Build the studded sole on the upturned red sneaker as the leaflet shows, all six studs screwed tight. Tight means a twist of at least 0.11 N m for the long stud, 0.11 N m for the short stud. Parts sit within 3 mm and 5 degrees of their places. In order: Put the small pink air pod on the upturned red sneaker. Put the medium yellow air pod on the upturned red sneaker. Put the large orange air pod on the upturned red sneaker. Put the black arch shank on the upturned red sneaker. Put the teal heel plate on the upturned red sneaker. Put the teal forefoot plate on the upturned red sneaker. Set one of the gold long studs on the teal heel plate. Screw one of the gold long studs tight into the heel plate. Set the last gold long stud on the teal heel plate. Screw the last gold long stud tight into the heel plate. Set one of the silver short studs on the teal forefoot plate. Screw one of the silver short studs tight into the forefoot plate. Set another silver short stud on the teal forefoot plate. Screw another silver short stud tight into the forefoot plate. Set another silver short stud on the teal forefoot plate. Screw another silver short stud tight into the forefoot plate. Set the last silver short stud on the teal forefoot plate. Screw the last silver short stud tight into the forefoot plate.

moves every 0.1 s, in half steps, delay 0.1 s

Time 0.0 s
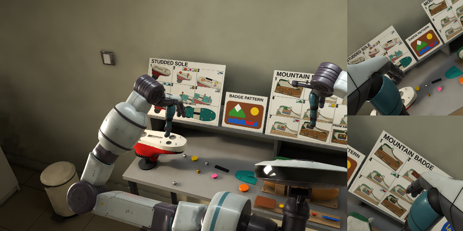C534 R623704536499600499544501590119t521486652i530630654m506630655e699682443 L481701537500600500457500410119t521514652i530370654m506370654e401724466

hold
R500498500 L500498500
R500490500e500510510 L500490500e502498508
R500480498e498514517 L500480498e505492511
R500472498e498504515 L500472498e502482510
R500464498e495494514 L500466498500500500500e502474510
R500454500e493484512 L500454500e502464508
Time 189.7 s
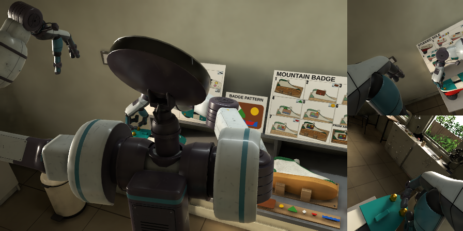C534 R430751602500600499400500494000t515546634i535567636m509554588e529687525 L381633561500600500476500403119t521514652i530370654m506370654e315651471

Rt508504497i496496496
Rt508504497i496496497
Rt507505497i496495497
Rt506505497
Ri499495497
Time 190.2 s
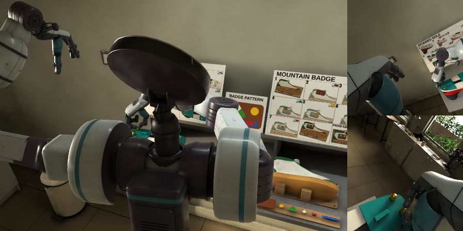C534 R430751603500600499400500494000t522543634i528570636m509554588e529687525 L381633561500600500476500403119t521514652i530370654m506370654e315651471

Rt502498499i499502499
Rt501495499i499505499
R501502497i500505500
Rt496497500i503503500
Rt491501500i508499500
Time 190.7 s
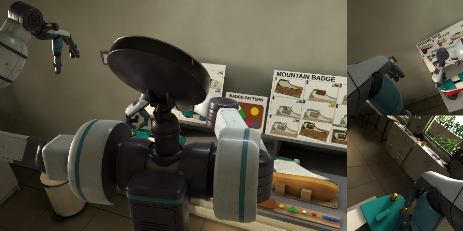C534 R430751602500600499400500494005t525539633i527574636m509554588e529688525 L381633561500600500476500403119t521514652i530370654m506370654e315651471

Rt489504500i511496500
Rt491506500i508495500
Rt497506500i503495500
Rt503507499i498493498
Rt506508499i495492498
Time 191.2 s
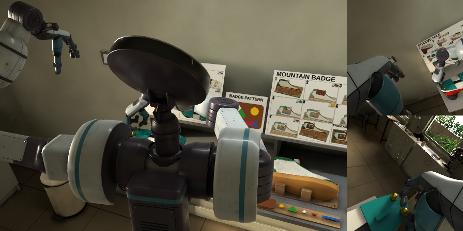C534 R430751602500600499400500494000t513545633i538569636m509554588e529688525 L381633561500600500476500403119t521514652i530370654m506370654e315651471

Rt506505499
Rt506504499i496496498
Ri496496497
Rt507504498i496496497
Rt508504497i496496496
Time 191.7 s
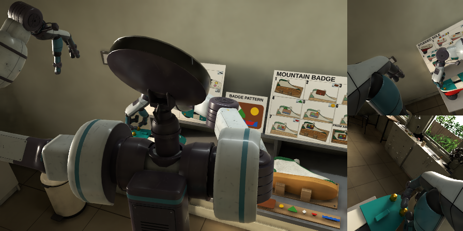C534 R430751602500600499400500494000t516545634i534568637m509554588e529688525 L381633561500600500476500403119t521514652i530370654m506370654e315651471

Rt508504497i496496496
Rt508505497i496495497
Rt507505497i497495497
Rt506506497
Rt504499499i499501500
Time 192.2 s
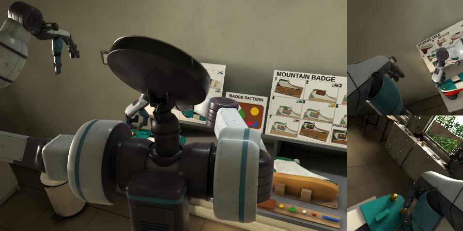C534 R430751602500600499400500494000t523543634i528570636m509554588e529688525 L381633561500600500476500403119t521514652i530370654m506370654e315651471

Rt502496500i499504500
Rt501495500i499506500
Rt498496500i502504500
Rt493499500i506501500
Rt489503500i510497500
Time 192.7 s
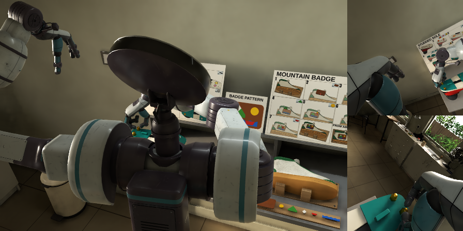C534 R430751602500600499400500494006t524539633i528575636m509554588e529688525 L381633561500600500476500403119t521514652i530370654m506370654e315651471

Rt489505500i509495500
Rt494506499i505494499
Rt501507499i500493499
Rt506508499i496492498
Rt506507499i495493498
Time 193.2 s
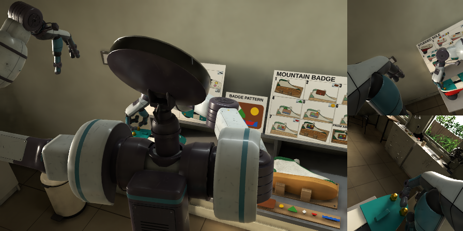C534 R430751602500600499400500494000t514546633i537567635m509554588e529688525 L381633561500600500476500403119t521514652i530370654m506370654e315651471

Rt506504499i496496498
Ri496496497
Rt507503498i496496497
Rt508503498i496496497
Rt509503498i496496497
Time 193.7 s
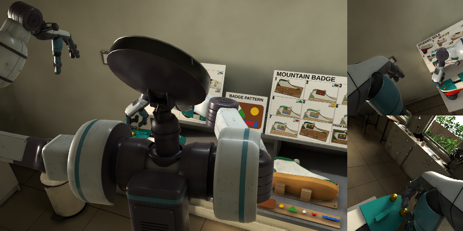C534 R430751602500600499400500494000t515546634i533568636m509554588e529688525 L381633561500600500476500403119t521514652i530370654m506370654e315651471

Rt510504497i496496497
Rt511504497i497496497
hold
hold
Rt507496500i499503500
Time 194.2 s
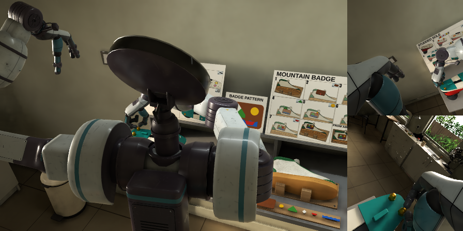C534 R430751603500600499400500494000t519544633i528569635m509554588e529687525 L381633562500600500476500403119t521514652i530370654m506370654e315651471

Rt506494500i499506500
Rt500495500i500505500
Rt495497500i504503500
Rt491502500i509498500
Rt489505500i510495500
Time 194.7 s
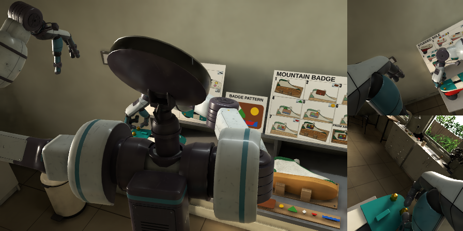C534 R430751602500600499400500494006t522539633i530575636m509554588e529688525 L381633561500600500476500403119t521514652i530370654m506370654e315651471

Rt492506500i507494500
Rt498506500i502494500
Rt504507499i497493498
Rt506507498i495493497
Rt506504499
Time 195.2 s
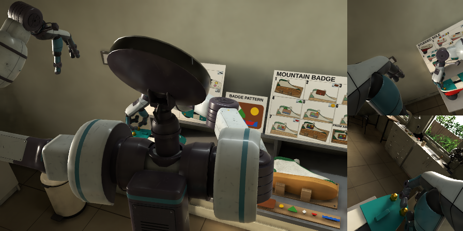C534 R430751602500600499400500494000t514547633i537566635m509554588e529688525 L381633561500600500476500403119t521514652i530370654m506370654e315651471

Ri496496498
Rt507503498
Rt508503498i496496497
Rt509503498i496496497
Rt509504497i495496497
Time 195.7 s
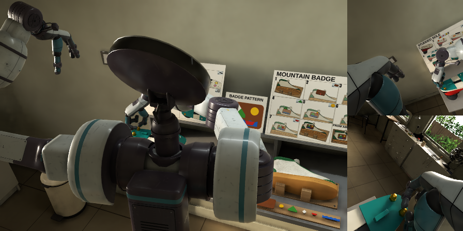C534 R430751603500600499400500494000t516545633i533568636m509554588e529688525 L381633561500600500476500403119t521514652i530370654m506370654e315651471

Rt510504497i496496497
Rt510504497i497496497
Rt510505498i499496498
Rt507498500i499502500
Rt503495500i499505500
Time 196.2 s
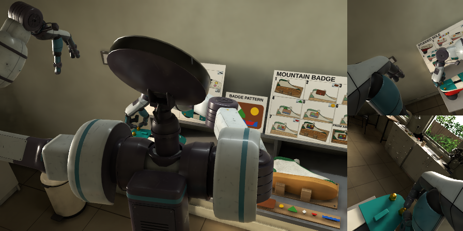C534 R430751603500600499400500494000t523543633i527570636m509554588e529687525 L381633562500600500476500403119t521514652i530370654m506370654e315651471

Ri500505500
R500498500t497496500i503504500
Rt492500500i507500500
Rt489504500i510496500
Rt490505500i509495500
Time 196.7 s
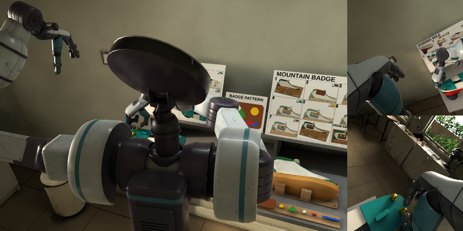C534 R430751602500600499400500494005t520539633i532574636m509554588e529687525 L381633561500600500476500403119t521514652i530370654m506370654e315651471

Rt496506500i504494500
Rt501507499i498493498
Rt505508499i495492498
Rt506505499
Rt506504499i497496498
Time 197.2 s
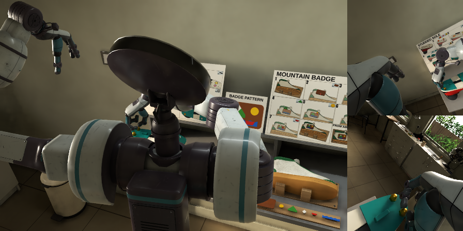C534 R430751602500600499400500494000t514547633i536566636m509554588e529688525 L381633561500600500476500403119t521514652i530370654m506370654e315651471

Rt507503498i497496497
Ri496497497
Rt509503498i496497497
Rt509503498i495497497
Rt510503498
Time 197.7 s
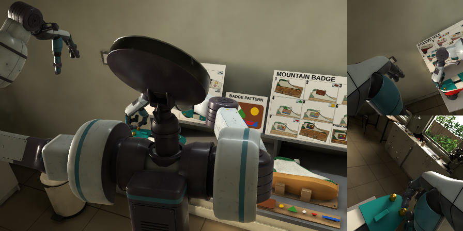C534 R430751603500600499400500494000t516546633i532568636m509554588e529687525 L381633562500600500476500403119t521514652i530370654m506370654e315651471

Rt510503498i497496498
Rt510504498i498496498
Rt507498500i498502500
Rt506495500i498504500
Rt502494500i499506500
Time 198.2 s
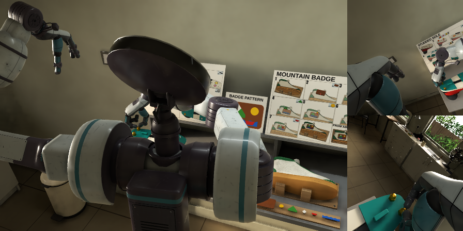C534 R430751603500600499400500494000t524544633i527570635m509554588e529687525 L381633562500600500476500403119t521514652i530370654m506370654e315651471

Rt498495500i501505500
Rt494499500i506501500
Rt490503500i510497500
Rt489505500i510495500
Rt493506500i505495500
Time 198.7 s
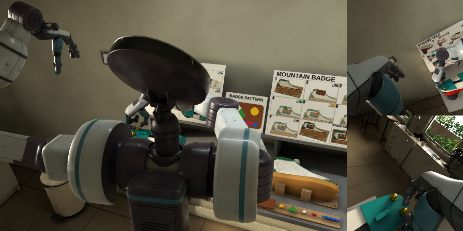C534 R430751602500600499400500494003t517540633i535573636m509554588e529688525 L381633561500600500476500403119t521514652i530370654m506370654e315651471

Rt499506499i500494499
Rt505507499i496493498
Rt506507499i495492498
R500500500t506504500i497496499
Rt506504499i497496498
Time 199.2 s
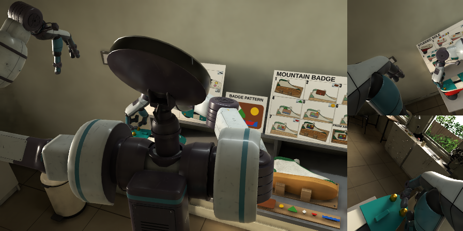C534 R430751602500600499400500494000t514547633i536566636m509554588e529687525 L381633561500600500476500403119t521514652i530370654m506370654e315651471

Rt507503498i497496497
Rt508503498i496497497
Rt509503497i496497497
Rt510503497i496497497
Ri496496498
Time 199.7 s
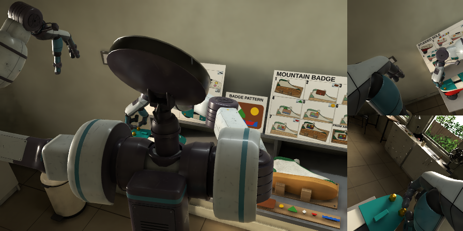C534 R430751603500600499400500494000t517546633i531569636m509554588e529687525 L381633562500600500476500403119t521514652i530370654m506370654e315651471

Rt509504498
Rt509504498i499496498
Rt505497500i499503500
Rt502494500i499506500
Rt500494500i500506500
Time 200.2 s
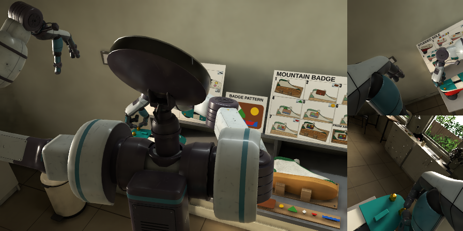C534 R430751603500600499400500494000t525543633i527570636m509554588e529687525 L381633561500600500476500403119t521514652i530370654m506370654e315651471

R500498500t496497500i504503500
R500498500t491501500i508499500
Rt488504500i510495500
Rt491506500i508494500
Rt497506500i503494499
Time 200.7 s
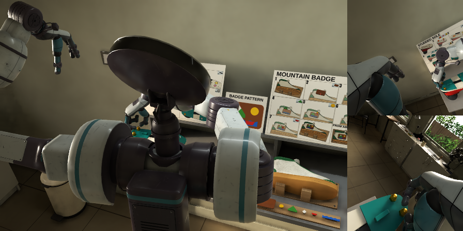C534 R430751602500600499400500494002t515541633i536572636m509554588e529687525 L381633561500600500476500403119t521514652i530370654m506370654e315651471

Rt503507499i498493498
Rt506508499i495493498
Rt506505499
Ri496496498
Rt506503498
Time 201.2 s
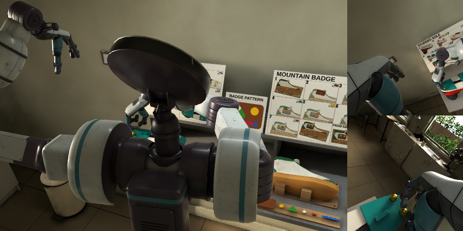C534 R430750602500600499400500494000t515547633i536566636m509554588e529687525 L381633561500600500476500403119t521514652i530370654m506370654e315651471

Rt507503498i497496497
Ri497497497
Rt508503498i497497497
Ri497497498
Rt508503498i497496498
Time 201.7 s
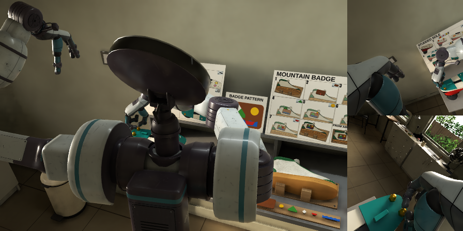C534 R430751603500600499400500494000t517546633i532568636m509554588e529687525 L381633562500600500476500403119t521514652i530370654m506370654e315651471

hold
Rt504498500i499502500
Rt503495500i501505500
Rt502494500i501506500
Rt498496500i503504500
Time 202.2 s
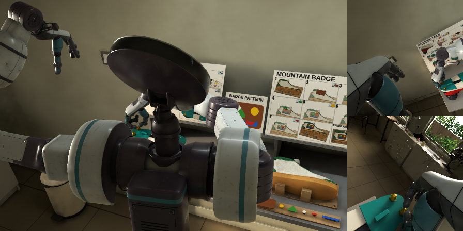C534 R430751602500600499400500494000t521542633i530572636m509554588e529687525 L381633561500600500476500403119t521514652i530370654m506370654e315651471

Rt495500500i505500500
Rt493503500i507497500
Rt493504500i506496500
Rt497505500i503495500
Rt502506500i498494499
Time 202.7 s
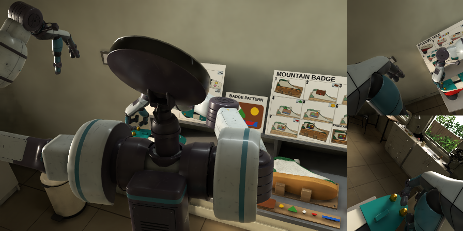C534 R430751602500600499400500494000t513543633i539571636m509554588e529687525 L381633561500600500476500403119t521514652i530370654m506370654e315651471

Rt506507499i495493498
Rt506507498i495493497
Rt505504499i497496498
hold
Ri497496498
Rt506503498
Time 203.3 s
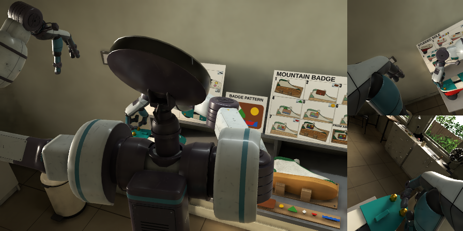C534 R430751602500600499400500494000t514547634i535567636m509554588e529687525 L381633561500600500476500403119t521514652i530370654m506370654e315651471

hold
Rt506503498
Rt506504498i497496498
Rt506504498
hold
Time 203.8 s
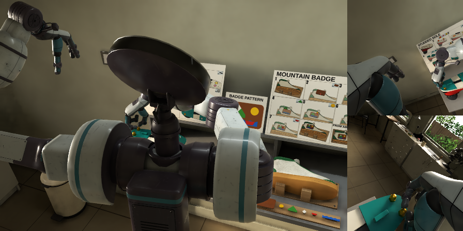C534 R430751603500600499400500494000t516546633i533568636m509554588e529687525 L381633561500600500476500403119t521514652i530370654m506370654e315651471

Rt504502498i500498498
Rt501498499i502502499
Rt500495500i504505500
Ri502505500
Rt502495500i499504500
Rt505496500i495503500
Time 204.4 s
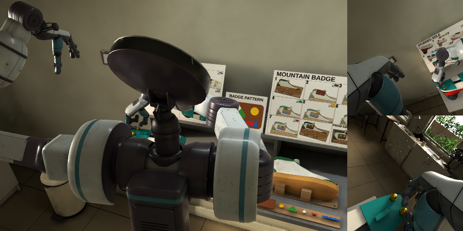C534 R430751602500600499400500494001t516542633i535572636m509554588e529687525 L381633561500600500476500403119t521514652i530370654m506370654e315651471

Rt507497500i494502500
Rt499500500i501500500
Rt501501500i498502500m500500503
Rt503501500i497503500m500500505
hold
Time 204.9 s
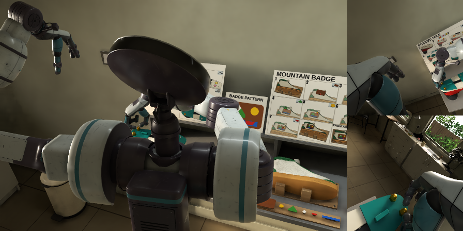C534 R430751602500600499400500494005t520539633i532575636m509554589e529687525 L381633561500600500476500403119t521514652i530370654m506370654e315651471

Rt503498500i498503499
R500500500502498499500t501497500i498503499
R500500500502496499500t500497500
R499500498500494500500i499501500
R499506498
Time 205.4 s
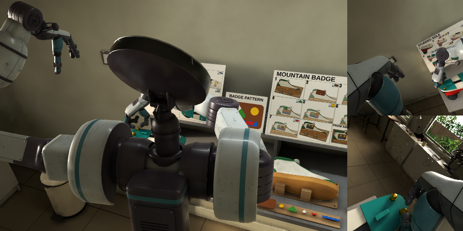C534 R430751602500600500400500492010t524537633i526580635m509554593e529687525 L381633561500600500476500403119t521514652i530370654m506370654e315651471

R500516500500498500500
R500518500
hold
hold
hold
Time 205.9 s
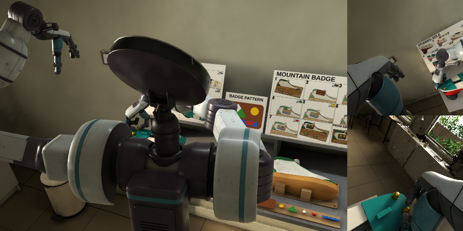C534 R430753602500600500400500490011t524536633i526580635m509554593e528689524 L381633561500600500476500403119t521514652i530370654m506370654e315651471

Rt500504500i500497500
Rt500506500i501496500
Rt500505500i501496500
Rt500499500i501496500
Rt500497500i500496501
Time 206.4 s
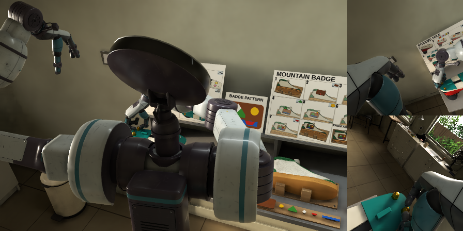C534 R430753602500600500400500490005t524540633i527576635m509554593e528689524 L381633561500600500476500403119t521514652i530370654m506370654e315651471

Ri500496500
Ri500495500
Ri501495500
R503500501t500503499i500498499
Rt500505499i500498498m500500498
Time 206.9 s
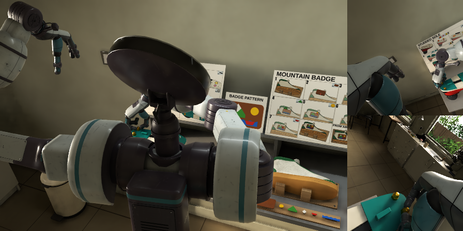C534 R430753602500600500400500490005t524538633i527571636m509554593e528689524 L381633561500600500476500403119t521514652i530370654m506370654e315651471

Rt500506499i500497498m500500497
Ri501496498
Rt500505499i501495498m500500497
Ri501494497
Rt500506498i501493497m500500498
Rm500500498
hold
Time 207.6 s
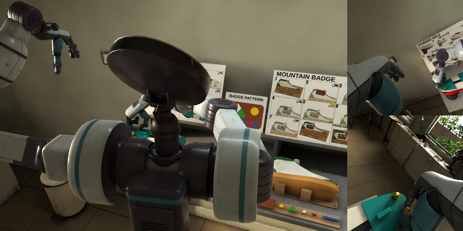C534 R430753602500600500400500490003t524541633i527572636m509555588e528689524 L381633561500600500476500403119t521514652i530370654m506370654e315651471

Rt501507497i502492496
R500502500500508500500
R501502502500520500500t501508496i502490495m500500499e533498502
R503502501501528502500
R503502501501532502500t501510496m500500498
R503502501500534500500
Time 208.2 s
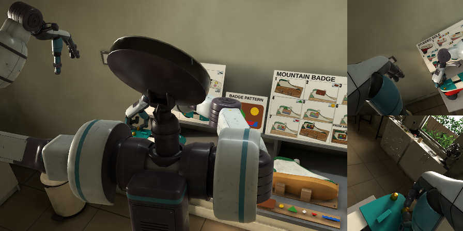C534 R430753602500600500400500503002t523540633i528572636m509555586e533688525 L381633561500600500476500403119t521514652i530370654m506370654e315652471

R504502503500534500500t503511495i501489494
R502502504501532502500e532486501
R504502503501532502500t504512495i502488493m500500499
R504502503501534502500
R504502503501534502500t504513495i503487493m500500498
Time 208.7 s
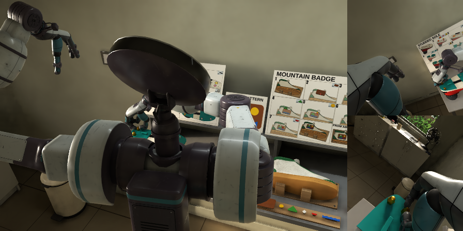C534 R430753602500600500405500532002t522541633i527572636m509555584e542686525 L381633561500600500476501403119t521514652i530370654m506370654e315651471

R504502503500526500500
Rt504514494i502486492
R501502502
R501502502501502502500t504515493i502485491m500501499
hold
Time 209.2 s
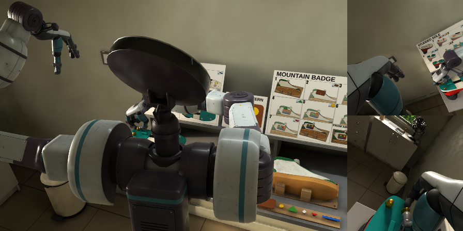C534 R431753602500600500412500548002t522541633i527572636m509555583e545683525 L381633561500600500476500403119t521514652i530370654m506370654e315651471

Rt505516492i503484490
R501500502500500500500
Rt506517492i504483490m500500499
hold
Rt506518491i504482489m500500498
Rt503511495i502489494m500500499
Rt500502499i500498499m500500501
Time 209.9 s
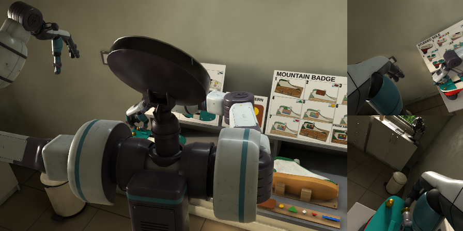C534 R431753602500600500412500548003t522541633i527572636m509556580e545684525 L381633561500600500476500403119t521514652i530370654m506370654e315651471

Rt500499500i500501500
hold
Rt500498500i500501500
Rt500498500i500502500
Rt500495500i499505500
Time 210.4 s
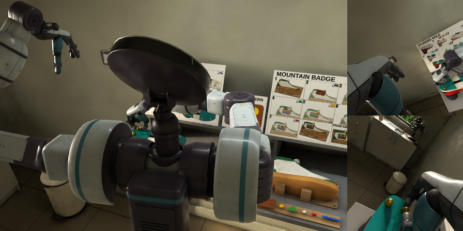C534 R431753602500600500413500549005t522540633i527573636m509556581e546683525 L381633561500600500476500403119t521514652i530370654m506370654e315651471

Rt501496500i499507499m500499505
Rt501498500i499505499m500500507
Rt502501500i500502499m500499508
Rm499500506
hold
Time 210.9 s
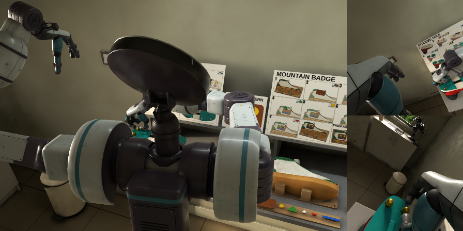C534 R431753602500600500413500549010t523536633i526580635m509554589e546683525 L381633561500600500476500403119t521514652i530370654m506370654e315651471

Rm500500502
hold
Rm500500501
R500500500500494500500t500499500
R500502500499476498500
R500502500499460498500
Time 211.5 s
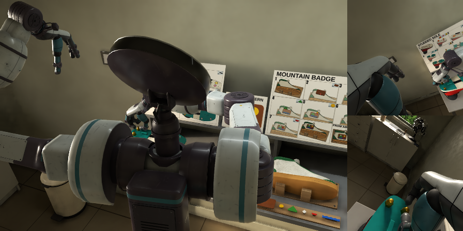C534 R431753602500600500411500545010t524537633i526580635m508554592e545684525 L381633561500600500476500403119t521514652i530370654m506370654e315651471

R498500501499454498500
R499500503500462500500
R498500501498480501500
R500500500
R500498500500500500500
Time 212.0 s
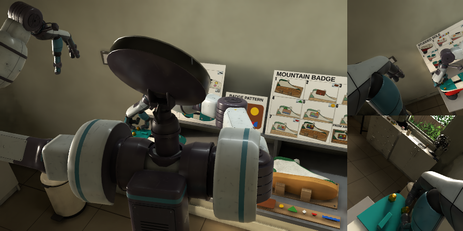C534 R431753602500600499401500517011t524536633i526580635m508554592e538688525 L381633561500600500476500403119t521514652i530370654m506370654e315651471

hold
Rt500503500i500497500
Rt500505500i500495500
hold
Rt500503500i500495500
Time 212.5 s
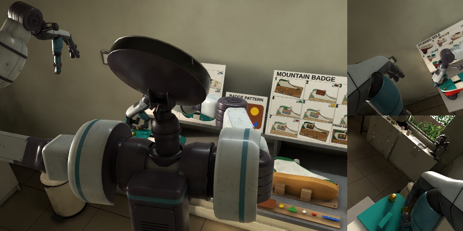C534 R431753602500600500401500517006t524539633i526576635m508554592e538688525 L381633561500600500476500403119t521514652i530370654m506370654e315651471

Rt500498500i501495500
Ri501495500
Rt500501499i500498499
Rt500504499i500498498m500500499
Rt501505499i501497498m500500498
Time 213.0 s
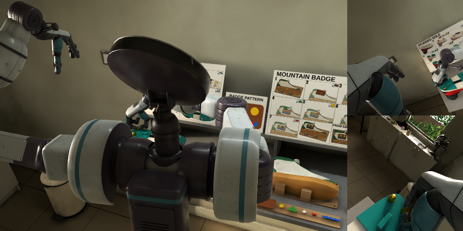C534 R430753602500600500401500517004t524539633i527572635m508554592e538688525 L381633561500600500476500403119t521514652i530370654m506370654e315651471

Rm500500497
hold
Rm500500498
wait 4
R500500500500504500500
R500500500500516500500
